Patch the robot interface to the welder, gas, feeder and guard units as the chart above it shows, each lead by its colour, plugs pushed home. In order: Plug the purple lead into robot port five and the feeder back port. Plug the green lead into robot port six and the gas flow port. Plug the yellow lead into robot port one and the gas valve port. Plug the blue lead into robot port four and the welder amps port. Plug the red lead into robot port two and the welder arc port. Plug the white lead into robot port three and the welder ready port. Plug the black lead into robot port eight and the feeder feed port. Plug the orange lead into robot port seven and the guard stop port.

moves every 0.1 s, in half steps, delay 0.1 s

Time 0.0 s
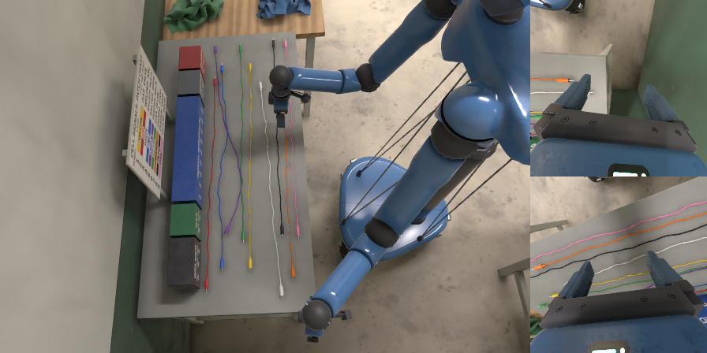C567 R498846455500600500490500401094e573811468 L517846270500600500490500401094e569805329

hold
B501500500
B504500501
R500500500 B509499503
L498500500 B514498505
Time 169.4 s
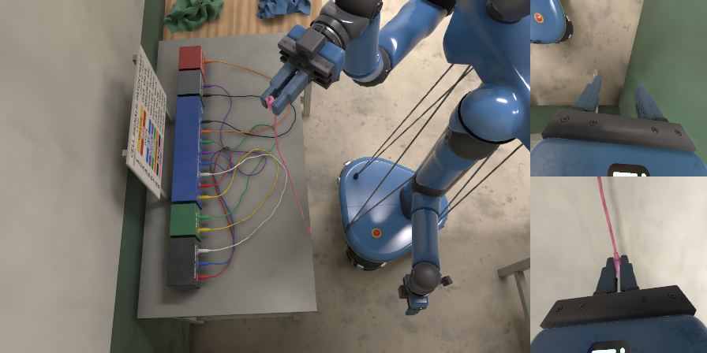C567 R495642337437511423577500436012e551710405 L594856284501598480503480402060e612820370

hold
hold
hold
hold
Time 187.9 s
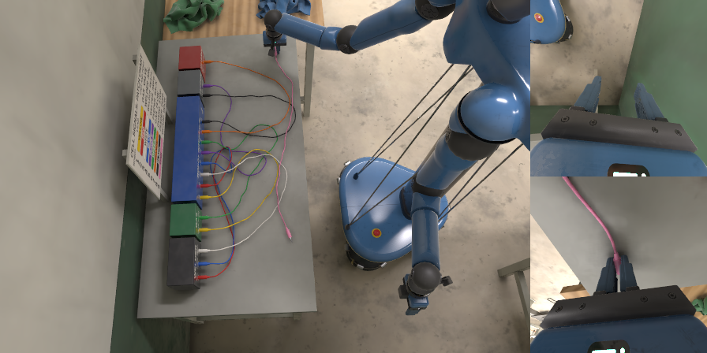C567 R491874551500599516400500497012e559802502 L594856284501598480503480402060e612820370

R498498502 L498500502500498500468
R492494508 L490500504502494500500
R486490512 L478502509504486502500
R484488513 L463504517504478504500
R481486515 L451504520506470504500
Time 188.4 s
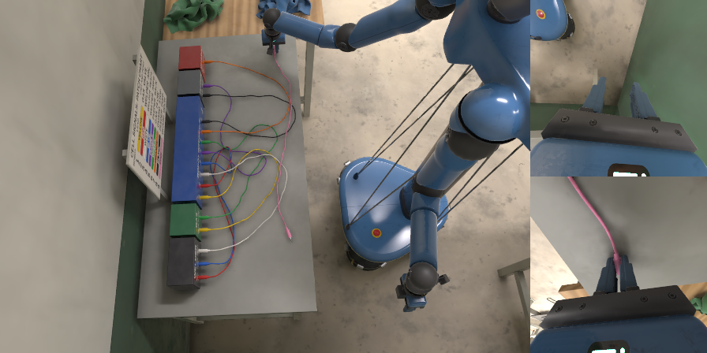C567 R489873553500599516400500497012e556799504 L589856286501598482513482402028e612820370

R483486515 L445506524508466504500
R486488512 L443506524508466506500
R490492508 L443506526506466508500
R494496504 L443506526506464508500
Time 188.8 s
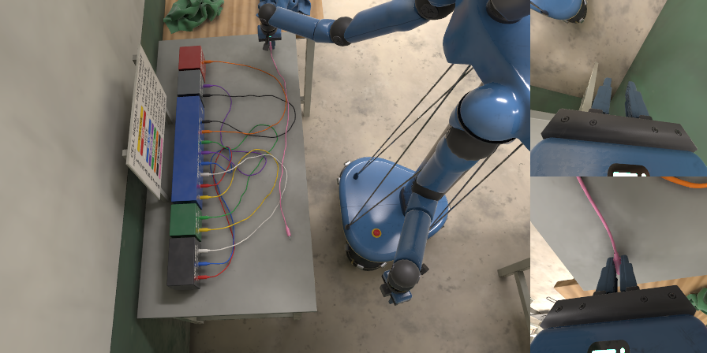C567 R486870556500599516400500497012e552794506 L578857291502599487536487407028e612821367

R496496504 L441506524506464508500
L443504526506464508500
L449504528504464508500
L457506533502464508500
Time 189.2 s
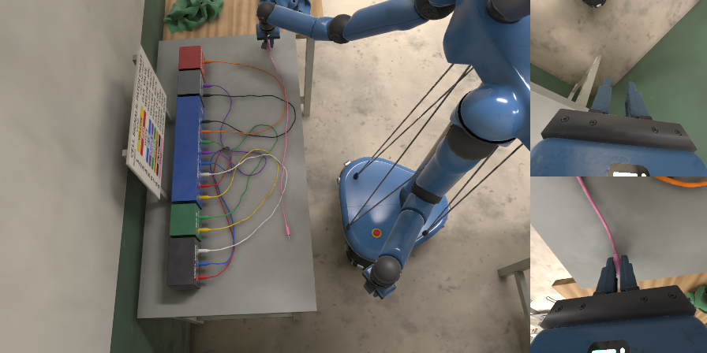C567 R485870556500599516400500497012e552794507 L564859298499600491563494423028e610821365

L465506537502464508500
L473504541500464508500
L481504543498464506500
L488504546498464506500
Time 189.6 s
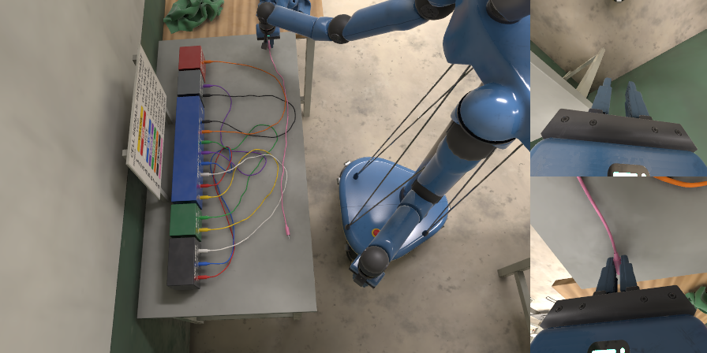C567 R485870556500599516400500497012e552794507 L558860305497599490580497440028e613820369

L490504548498464506500
L490504548498464504500
L490506548498464504500
L494506548496462504500
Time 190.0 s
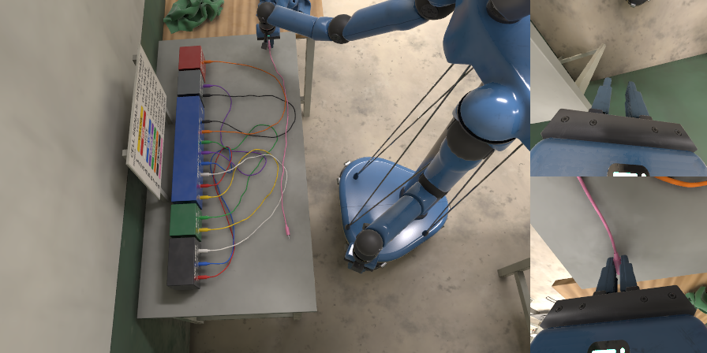C567 R485870556500599516400500497012e552794507 L555861316497599487594498465028e619820372

L498504548496462504500
L506502546496464502500
L514504545498464502500
L523504543498464502500
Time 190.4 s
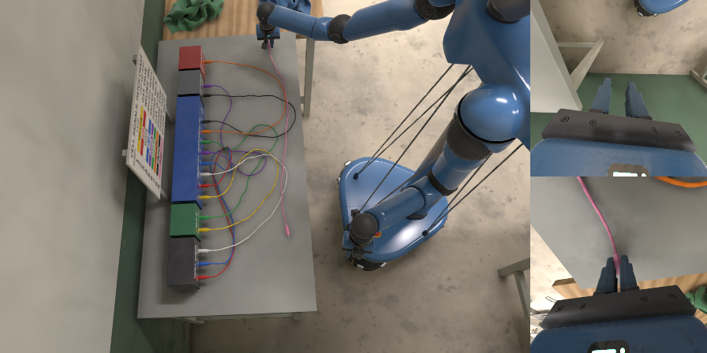C567 R485870556500599516400500497012e552794507 L556862326499598483600500493028e627819374

L527502543496464500500
L525500537496468500500
L519502531498474500500
L513502520498482500500
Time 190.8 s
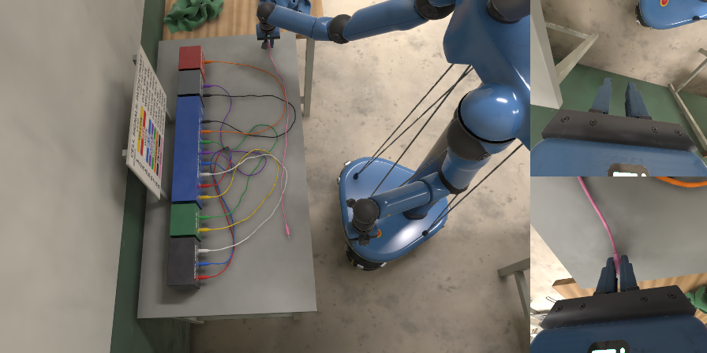C567 R485870556500599516400500497012e552794507 L561862336504598480598500520028e634817374

L508500512500490500500
L504500506500494498500
L502500502
hold
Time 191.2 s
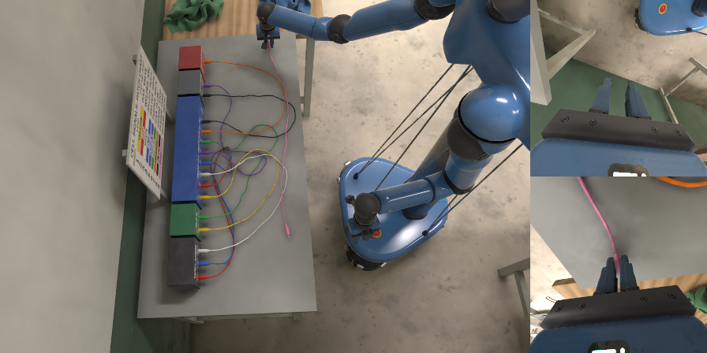C567 R485870556500599516400500497012e552794507 L562863338506598479597500526028e635817373

L502500500
hold
hold
hold
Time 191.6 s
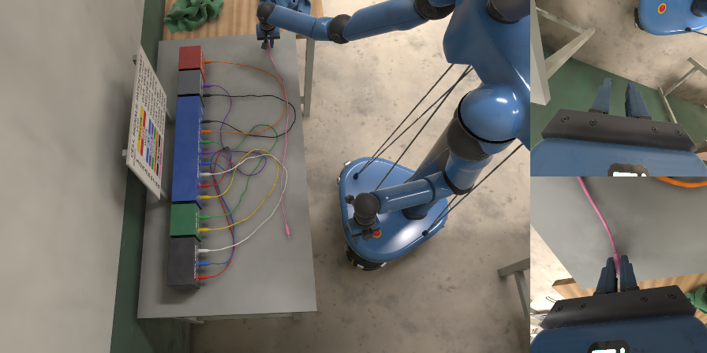C567 R485870556500599516400500497012e552794507 L563863338506598480597500526028e635817373

hold
R502500500
R506500500 B502500500
R508498498 B503499500
R506498498 B504499500
R508500498 B505499500
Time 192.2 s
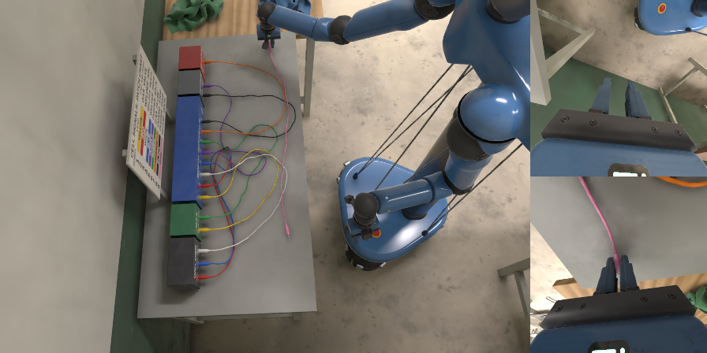C567 R485870556500599516400500497012e552795506 L562863338506598480597500526028e634817374

R512502498 B506499500
R514500498 B507499500
R516498499 B507499500
R518500497 B508498500
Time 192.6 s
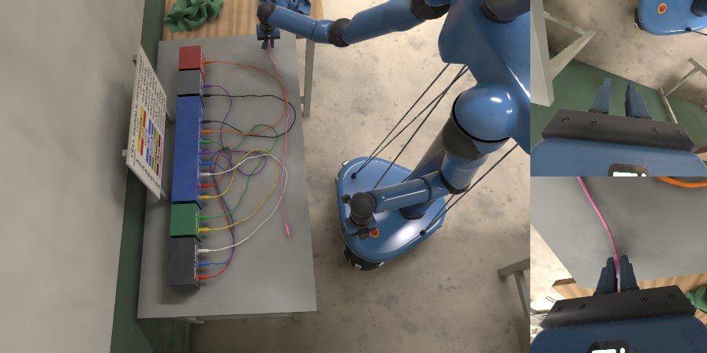C567 R485870556500599516400500497012e552799505 L559863338506598480597500526028e631817374

R520500497 B509498500
R520500499 B511498500
R520502497 B511498500
R522502495 B511498501
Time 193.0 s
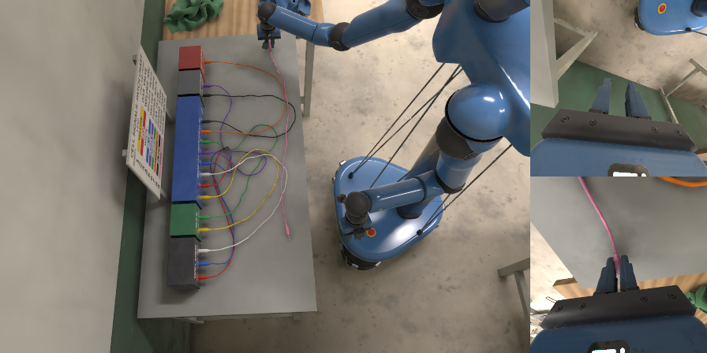C567 R485870556500599516400500497012e552802504 L554863339506598480597500526028e626817375

R524500497 B512498501
R528498495 B513497500
R528498495 B514497500
R528500497 B514497500
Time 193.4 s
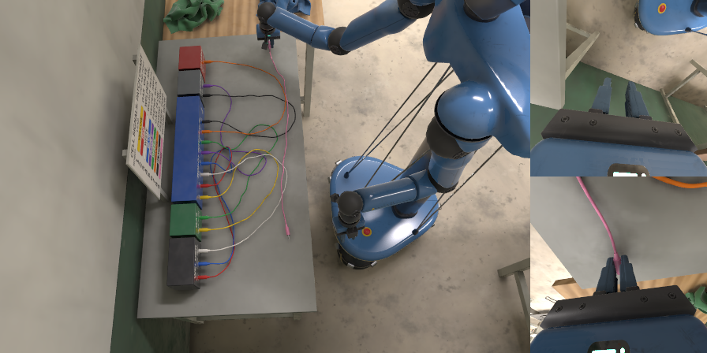C567 R485870556499599516400500497012e552806503 L549863340506598480597500526028e621817376

R530502497 B515497500
R530500495 B515497500
R530500495 B515497500
R532500495 L500500500 B515497500
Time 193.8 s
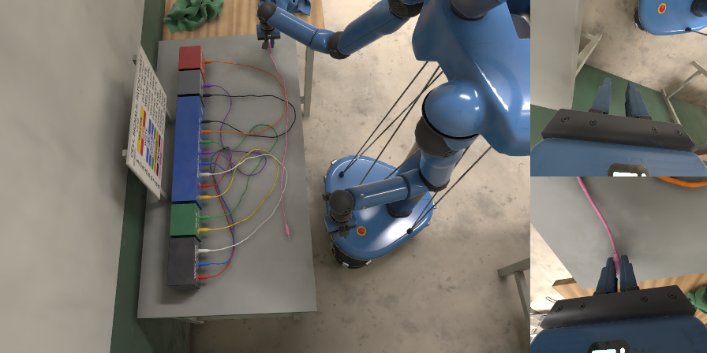C567 R485870556500599516400500497012e551810501 L542863341506598480597500526028e614817377

R534500495 B516497500
R534500495 B517497500
R534500495 B517497500
R532500495 B516497501
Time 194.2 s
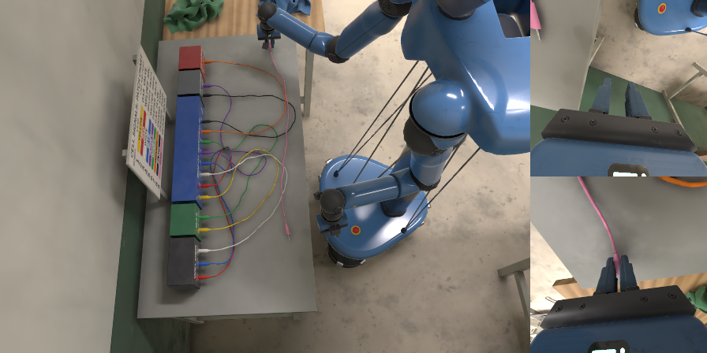C567 R485870556499599516400500497012e550813499 L536863342506598480597500526028e607817378

R532500495 B516497501
R534498495 B517497500
R536500495 B517497500
R534502493 B516497500
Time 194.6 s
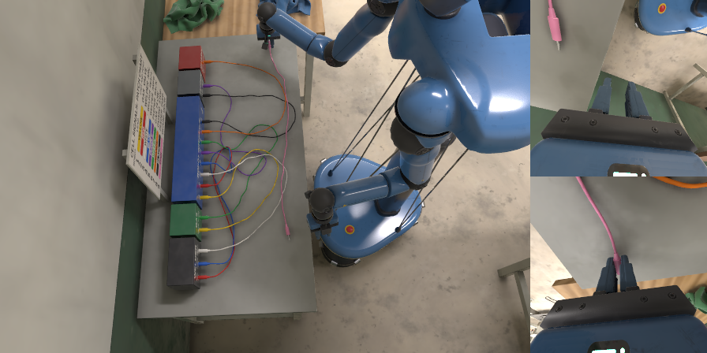C567 R485870556499599516400500496012e548816497 L527863343506598480597500526028e599817379

R532500495 B516497500
R532500495 B516497500
R532500495 B516496500
R532498495 B515497500
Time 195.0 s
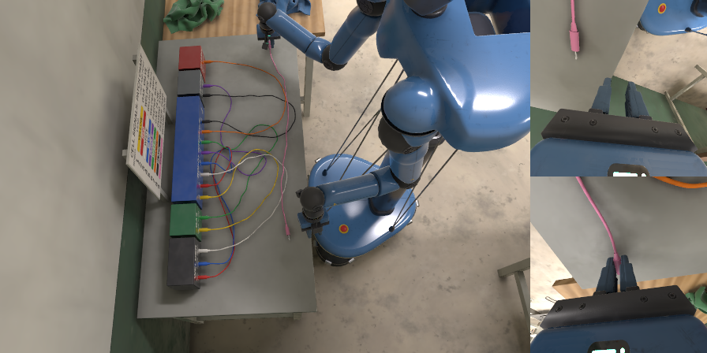C567 R485870556499599516400500496012e546818495 L520863344506598480597500526028e592817380

R530500497 B515497500
R530500495 B515497500
R528500495 B514497500
R526500497 B513498500
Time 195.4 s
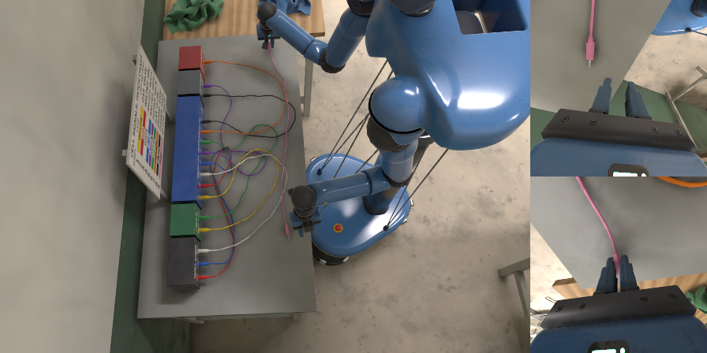C567 R485870556499599516400500496012e544819493 L514863345506598480597500526028e586817381

R526498497 B513498501
R526498495 B512498501
R524500495 B511498500
R522500497 B510498500
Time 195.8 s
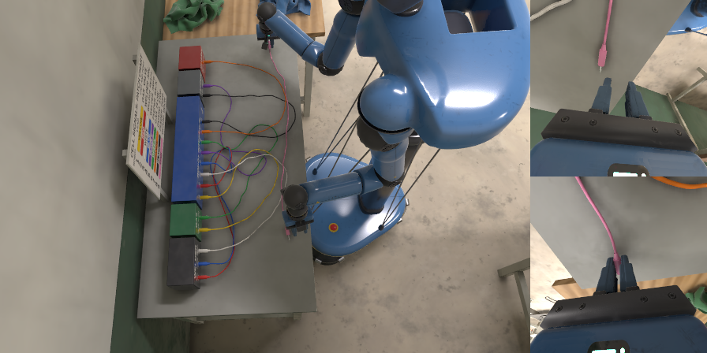C567 R485870556500599516400500496012e543820491 L509863346506598480596500526028e580817382

R520498499 B510498500
R518500497 B509498500
R516500497 B508498500
R514500499 B507498500
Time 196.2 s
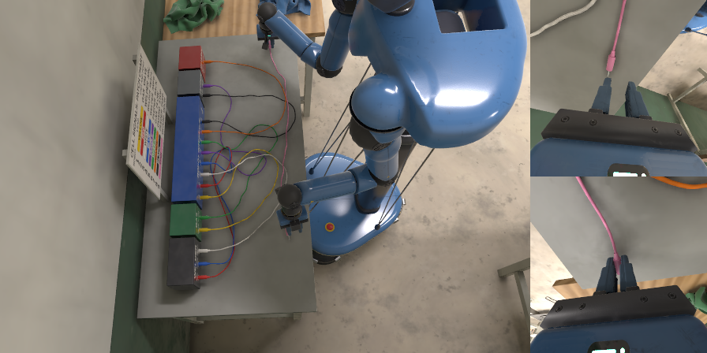C567 R485870556500599516400500496012e541820490 L504863347506598480596500526028e576817383

R514500499 B507499500
R512500498 B506499500
R510500498 B504499500
R506498498 B503499500
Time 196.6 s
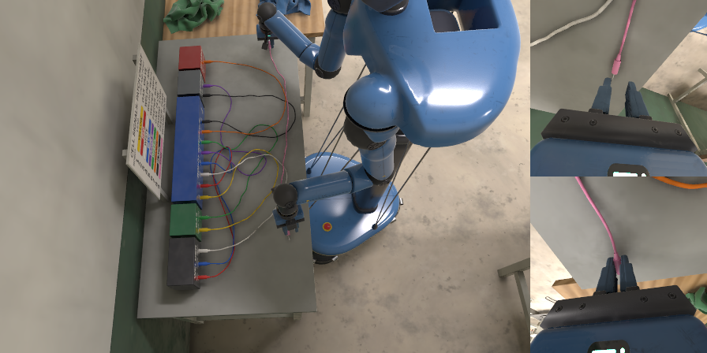C567 R485870556500599516400500496012e540820489 L502863347506598480596500526028e574817383

R506498500 B503500500
hold
hold
hold
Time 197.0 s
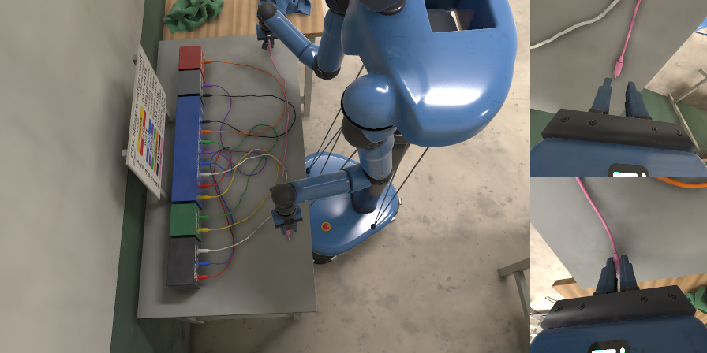C567 R485870556500599516400500496012e540820489 L501863347506598480596500526028e573817383

R500506500502500500500 L498506504500504500500
R500514500506500500500 L496512510500506500500
R500518500506500500500 L494514512500508500500
R500516500506500500500 L494514512500510502500
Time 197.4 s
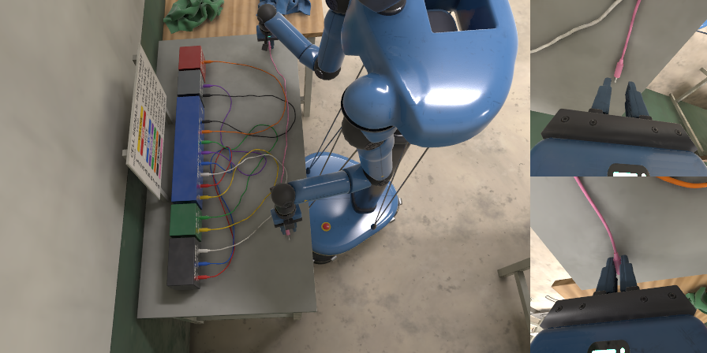C567 R485873556500598519400500496012e541820488 L500865349505598479597500522028e573817382

R500512500 L494510508
R502506500502500502514 L498504504502502500500
R502502500 L498506500
L500512500
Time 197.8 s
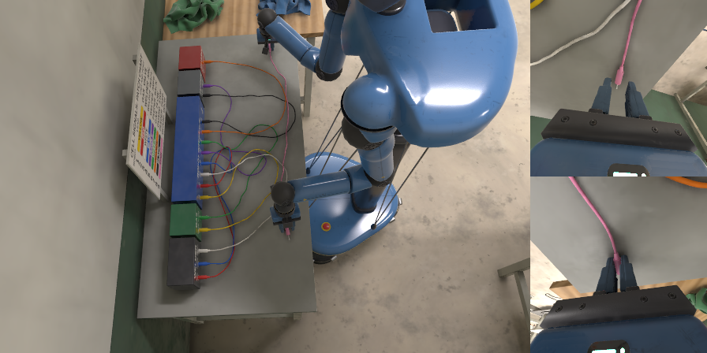C567 R485874556499598520400500496012e541820486 L499866350504598480598500519028e574817382

L500518500
L500524500
L500524500
L500522500
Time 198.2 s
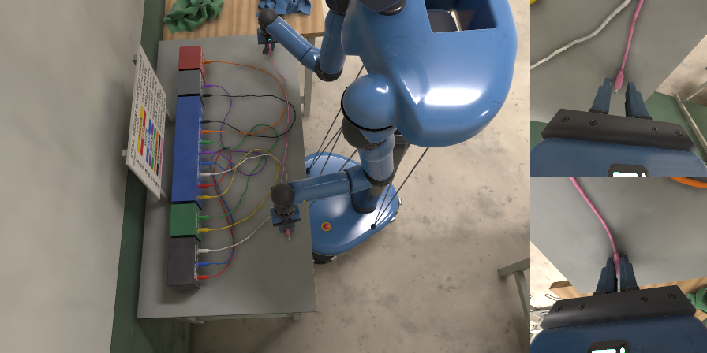C567 R485874556499598520400500496015e541820487 L499871350504598480598500519028e574817382

L500516500
R500500498 L500512500
R500500496
L500502500
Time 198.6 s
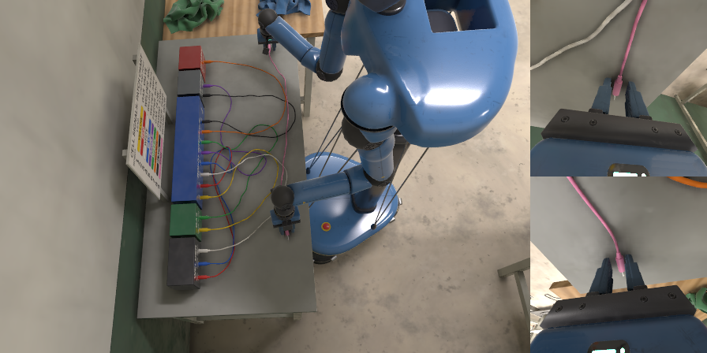C567 R485874555499598521400499496026e542820486 L499874350504598480598500519028e574817382

hold
hold
R500500500500500500475 L500500500500500500472
hold
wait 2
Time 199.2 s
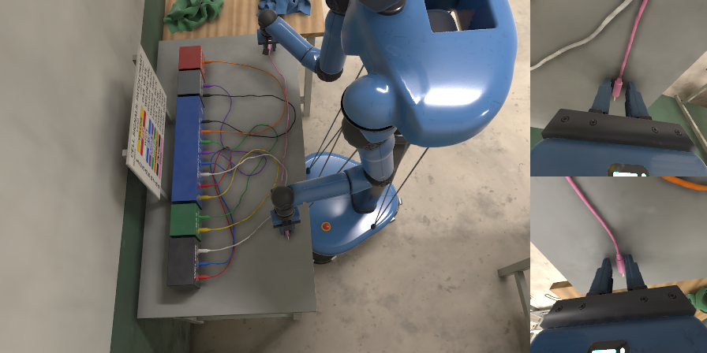C567 R485875555499598521400499496026e542820486 L499875350504598480598500519027e574817382

hold
hold
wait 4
R498498500
hold
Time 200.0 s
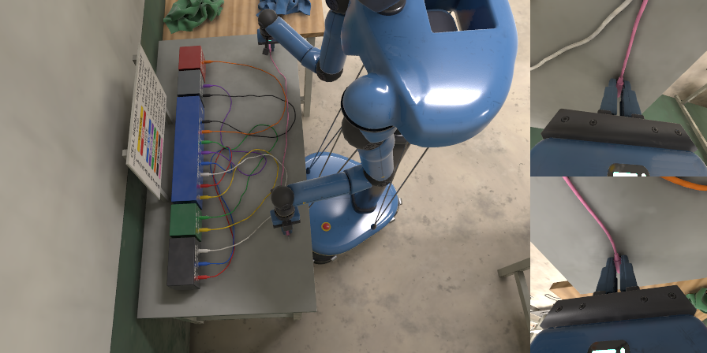C567 R485874555499598521400499496012e542820486 L499875350504598480598500519012e574817382

hold
hold
R500490496 L500488502
R500476494 L498472508500502500500
R494458488500496500500 L489454524500506500500
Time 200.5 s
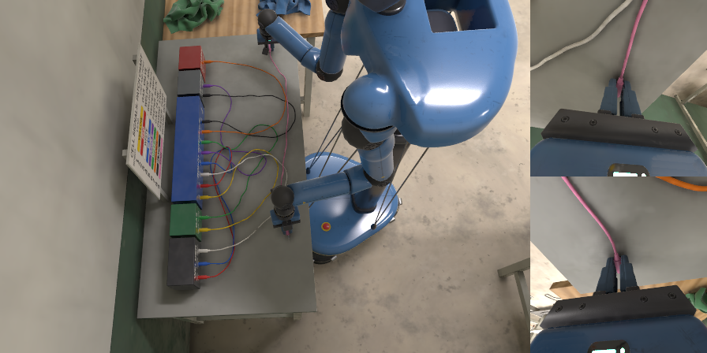C567 R485872555499598521400499496012e542820486 L499872351504598480598500519012e574817382

R485446481500490498500 L476444541500510502500
R471448479500484498500 L463450565500516504500
R457458480500476500500 L453464582500524504500
R449470480500470500500 L448476590500530504500
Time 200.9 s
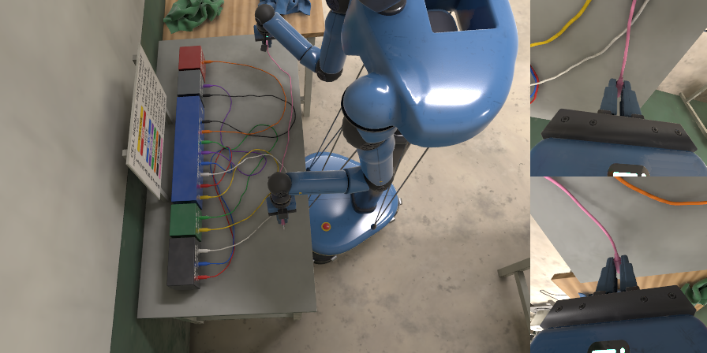C567 R480862551497598521401500487012e540820487 L493862361500598479600502509012e571818375

R449478480498468500500 L446480592502532504500
R455484482498468500500 L448484592504534506500
R459488484500466500500 L450488592504534506500
R462494487500466502500 L453494588504536506500
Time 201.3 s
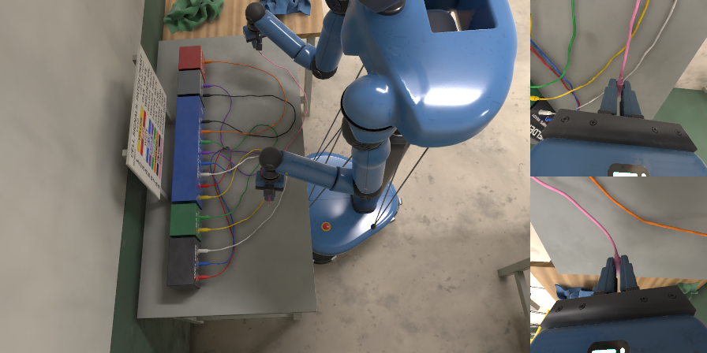C567 R468857546492598519409501460012e536820490 L480858384490598480598507481012e560820372

R466496489500468502500 L455496584504538506500
R468500489500468500500 L459500580504538506500
R468502489500466500500 L461502579504538506500
R468500489498466500500 L459502576506538506500
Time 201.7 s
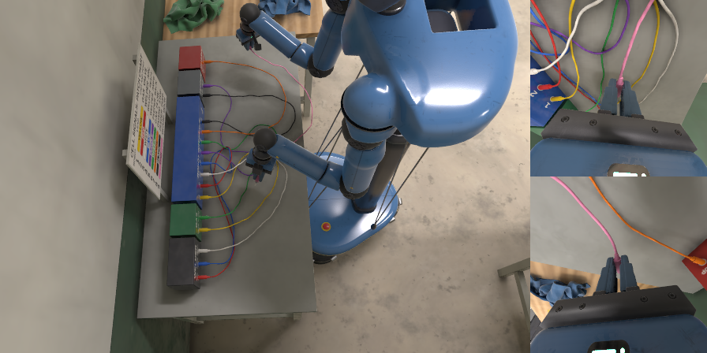C567 R462857544488598517420500440012e533819491 L472857400481597486590511458012e551820374

R468500489498466500500 L459500576506538506500
R468502489500468500500 L461502577506536506500
R468500489500468500500 L461502579506536506500
R470500487500466500500 L461500577506538504500
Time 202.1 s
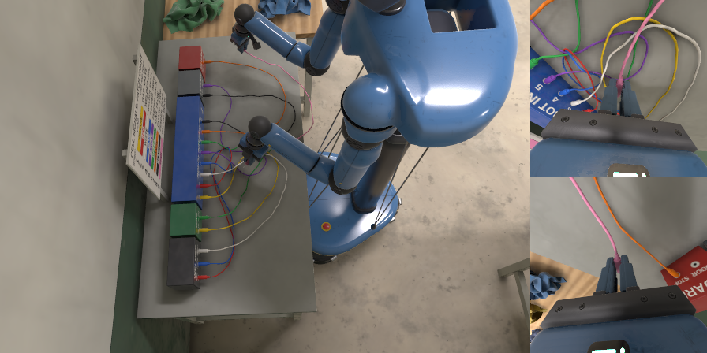C567 R454857541484598512440500420012e529819493 L462858419474596497571517432012e543820379

R470500489500466500500 L461500577506538504500
R468500489500468500500 L461502577506538504500
R468502489500468502500 L461502577508536504500
R470502489500468500500 L461500577508536502500
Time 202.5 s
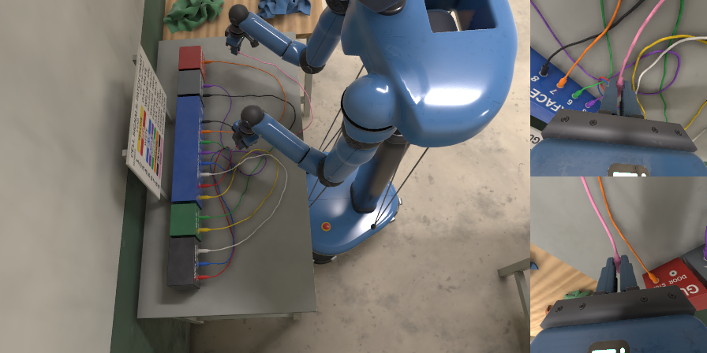C567 R447858539481598508462500407012e525818495 L453858436472596509549522416012e534819386

R470500489500468500500 L461500575508538502500
R470500489500468500500 L461500575508536502500
R472500491500470500500 L463500573508534502500
R478500493500476500500 L470500561506530502500
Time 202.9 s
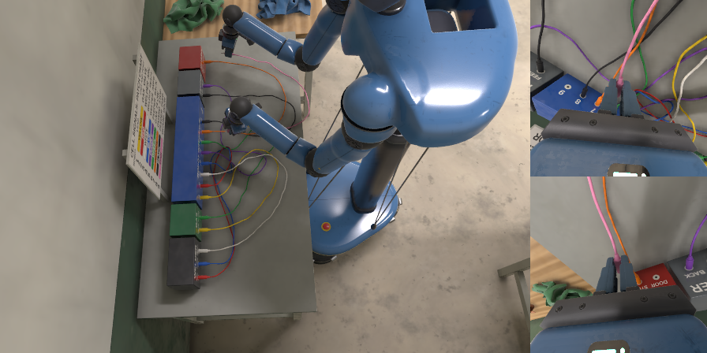C567 R441858536480598503486500401012e521816497 L445859453474594521524527407012e524815394

R486500495500484500500 L476500545504524502500
R492500496500492500500 L485498529504514500500
R496498496500496500500 L493498516502508500500
L498500506
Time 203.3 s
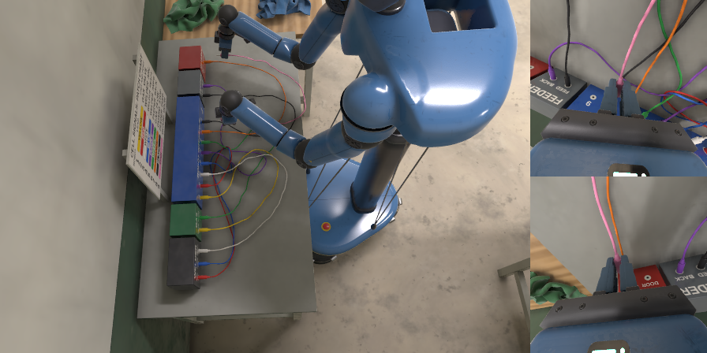C567 R438858536480598501494500400012e519816497 L441859461477594526511529405012e519812398

R500498500500498500500 L498500502
R500500500
hold
hold
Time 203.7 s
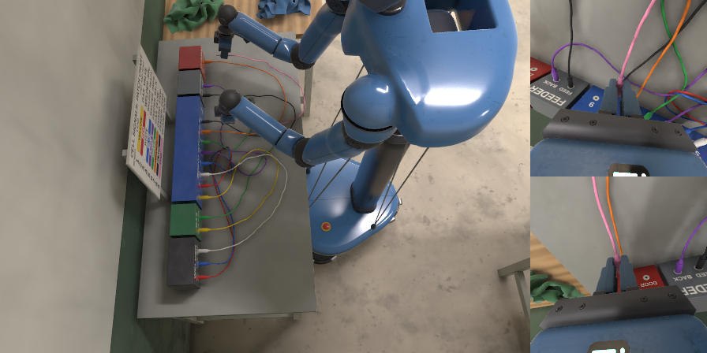C567 R438858536480598501495500400012e519816497 L440859461477594526511530405012e518812398

hold
R494504490500498500500 L494502510500502500500
R489508476500496500500 L485508521500506500500
R477516463500494500500 L475516535500508500500
R470522455498492502500 L466522545502508500500
